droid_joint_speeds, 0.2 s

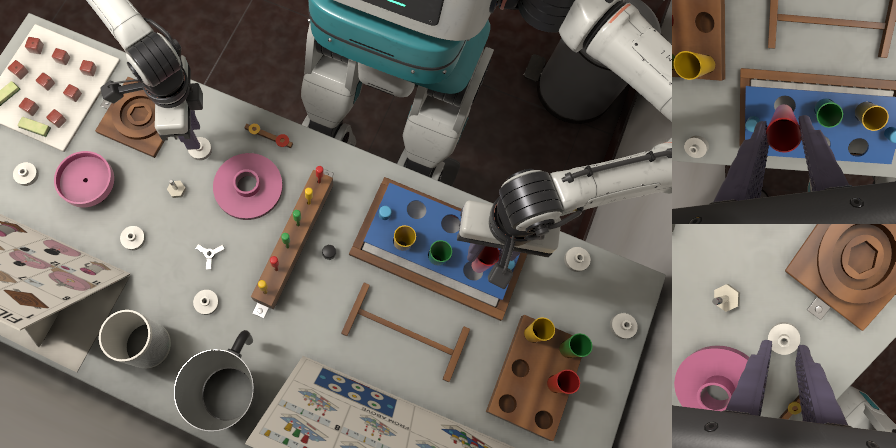R joints 101 62 -112 126 -93 77 -55, 361 -256 72, 0 0 -100, -89 -46 0, 28. L joints 95 68 -86 118 95 -97 63, 388 305 164, 0 1 -100, 22 -98 -1, 34. Torso joints 369. Base. Camera 718 199 1185, -26 -12 -96, -40 92 -1

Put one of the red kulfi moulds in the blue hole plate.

[0.00, 0.01, 0.00, 0.01, 0.00, 0.00, 0.00, 0.78, -0.11, 0.01, -0.04, 0.05, -0.10, 0.11, 0.02, 1.00, 0.000, 0.000, 0.000, 0.00]
